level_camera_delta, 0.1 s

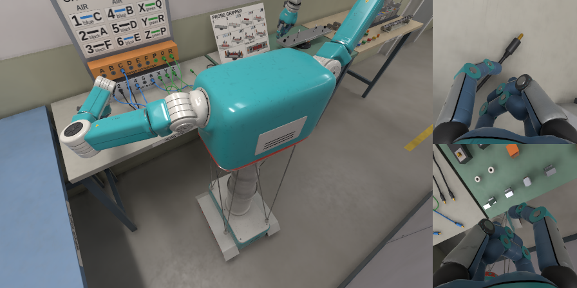R 335 480 1102, -14 98 13, 72 20 -66, 0, tips 0 18 95, 15 0 123, 0 -16 67, -15 0 123. L -546 703 699, -49 87 -2, -87 -49 -4, 0, tips 0 -18 95, 15 0 123, 0 16 67, -15 0 123. Base. Camera 1597, 1 78 62, 100 -1 0

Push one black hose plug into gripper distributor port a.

R500500500t500505489i500500500m500500509r500500500 L496517500500500500500t500494489i500500500m500500509r500500499 B500500500
